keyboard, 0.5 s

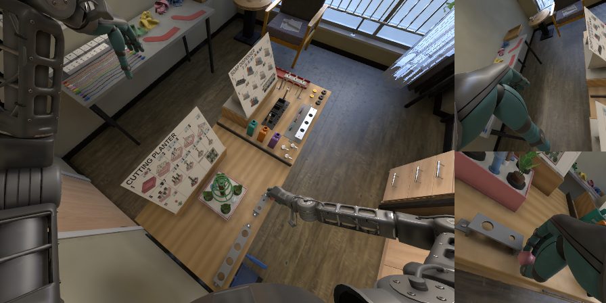R 248 848 107, 5 100 4, -71 1 71, 20, tips 16 29 124, 24 65 126, 7 63 125, -10 41 60. L -270 294 421, 0 100 0, -1 0 -100, 96, tips 15 12 123, 21 -106 124, 4 -106 125, -13 -107 122. Base. Head -10 66. Camera 894, 0 91 41, 100 0 0

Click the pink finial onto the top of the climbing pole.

R> a48 r91 s16 k11 e1 j11 x15 ring 0 2 -4
